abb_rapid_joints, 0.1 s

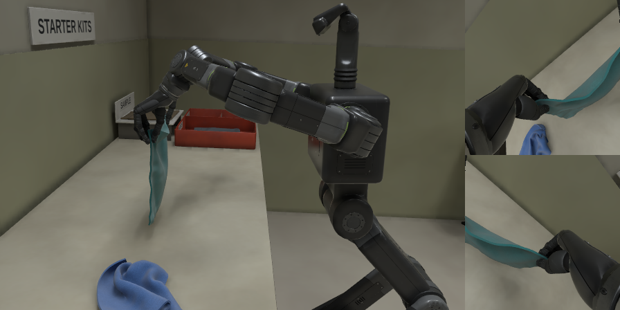R joints 105 34 -83 96 70 -84 58, 553 -113 303, 0 0 -100, 100 6 0, 0, tips 14 41 125, 21 53 126, 4 52 126, -12 47 122, -27 49 109. L joints 116 34 -97 95 78 -74 60, 553 113 303, 0 0 -100, -100 7 0, 0, tips 15 -39 125, 25 -51 126, 5 -52 127, -12 -47 121, -27 -49 109. Torso joints 284. Base. Camera 320 1231 602, 1 -96 -29, -100 -2 4
T_ROB_R: MoveAbsJ [105.2,33.8,-82.8,95.6,70.1,-83.5,58.3], vmax, fine, tool0;
T_ROB_R: g_MoveTo 0.0;
T_ROB_R: Set_thumb [14.2,40.7,125.0];
T_ROB_R: Set_index [20.5,53.0,126.3];
T_ROB_R: Set_middle [3.7,51.5,125.8];
T_ROB_R: Set_ring [-12.2,47.0,121.6];
T_ROB_R: Set_little [-27.2,49.4,109.5];
T_ROB_L: MoveAbsJ [115.6,33.9,-97.2,95.3,77.8,-74.4,60.0], vmax, fine, tool0;
T_ROB_L: g_MoveTo 0.0;
T_ROB_L: Set_thumb [14.8,-39.0,124.8];
T_ROB_L: Set_index [24.6,-51.1,126.0];
T_ROB_L: Set_middle [4.6,-51.8,127.0];
T_ROB_L: Set_ring [-12.2,-46.9,121.4];
T_ROB_L: Set_little [-27.2,-48.9,109.3];
Set_torso [284.2];
Set_base [0.0,0.0,0.0];

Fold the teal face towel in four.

T_ROB_R: MoveAbsJ [105.2,33.7,-82.8,95.3,70.1,-83.5,58.2], vmax, fine, tool0;
T_ROB_R: Set_thumb [17.4,64.9,114.7];
T_ROB_R: Set_index [19.2,38.2,120.3];
T_ROB_R: Set_middle [4.5,43.6,121.8];
T_ROB_R: Set_ring [-12.2,46.9,121.6];
T_ROB_R: Set_little [-27.2,49.9,109.4];
T_ROB_L: MoveAbsJ [115.6,33.8,-97.2,95.1,77.7,-74.3,59.8], vmax, fine, tool0;
T_ROB_L: Set_thumb [17.4,-63.2,114.4];
T_ROB_L: Set_index [19.8,-37.4,120.5];
T_ROB_L: Set_middle [4.9,-43.0,122.3];
T_ROB_L: Set_ring [-12.2,-46.8,121.4];
T_ROB_L: Set_little [-27.2,-48.6,109.3];
Set_base [0.0,0.1,0.0];
